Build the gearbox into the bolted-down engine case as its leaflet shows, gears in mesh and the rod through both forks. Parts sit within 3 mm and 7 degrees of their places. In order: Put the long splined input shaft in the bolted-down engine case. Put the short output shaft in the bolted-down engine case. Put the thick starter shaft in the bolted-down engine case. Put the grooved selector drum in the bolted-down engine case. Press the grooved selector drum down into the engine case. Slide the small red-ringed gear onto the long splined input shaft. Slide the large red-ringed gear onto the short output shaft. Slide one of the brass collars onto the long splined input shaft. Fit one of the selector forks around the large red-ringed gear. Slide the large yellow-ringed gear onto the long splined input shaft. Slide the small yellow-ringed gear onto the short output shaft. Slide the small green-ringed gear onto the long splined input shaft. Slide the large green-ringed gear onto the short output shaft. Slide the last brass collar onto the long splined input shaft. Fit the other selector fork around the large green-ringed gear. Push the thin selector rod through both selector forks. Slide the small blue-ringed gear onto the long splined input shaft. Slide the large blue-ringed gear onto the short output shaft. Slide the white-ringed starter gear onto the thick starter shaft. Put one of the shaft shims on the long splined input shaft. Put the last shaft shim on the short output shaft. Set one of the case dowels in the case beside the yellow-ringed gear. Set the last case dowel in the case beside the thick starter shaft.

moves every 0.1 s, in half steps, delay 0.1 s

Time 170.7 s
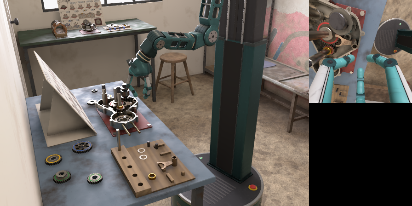C525 R481636565500600500599500510036t500474652i523513652m477513652e554583602

R494500501504538501500t500502500i498499500m502499500
R494500501506540499500t500503499i497498499m503498499
R494498501506540499500t500507498i492495497m508495497
R492498501506538501500t500499501i501500501m499500501
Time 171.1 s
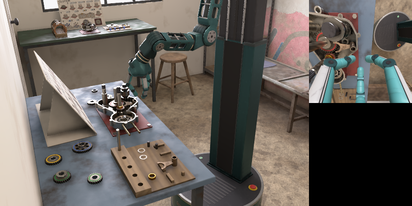C525 R480636565500600502599500490029t500477652i520511652m480511652e551582599

R493500503506538501500
R494500503506538501500
R494498501506540501500
R494498501506540501500
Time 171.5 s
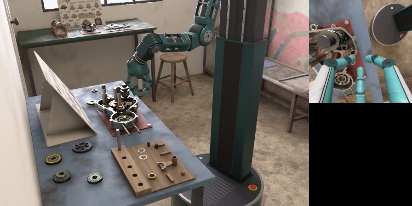C525 R478636566501600507591502460029t500477653i520511652m480511652e546581595

R492500501506538499500
R492500501506538499500
R493500503506540501500
R494498503506540501500
